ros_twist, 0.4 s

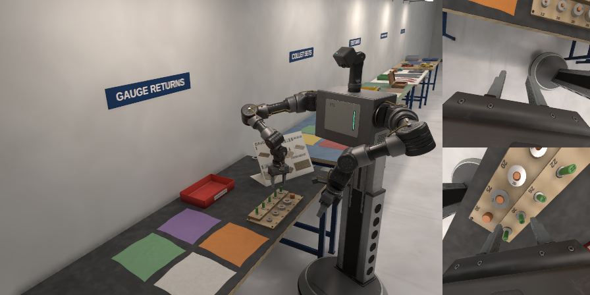R 364 -218 120, 0 0 -100, 97 -25 0, 58. L 503 233 213, 12 -32 -94, -94 -35 0, 42. Base. Camera 1478 1082 985, -47 -81 -34, -86 51 -5

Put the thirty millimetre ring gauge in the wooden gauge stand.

right_twist: {linear: {x: 0.066, y: -0.187, z: 0.032}, angular: {x: 0.01, y: 0.00, z: -0.29}}
right_gripper: {position: 0.058}
left_twist: {linear: {x: 0.000, y: 0.000, z: 0.000}, angular: {x: 0.00, y: 0.00, z: 0.00}}
left_gripper: {position: 0.042}
cmd_vel: {linear: {x: 0.000, y: 0.000}, angular: {z: 0.000}}
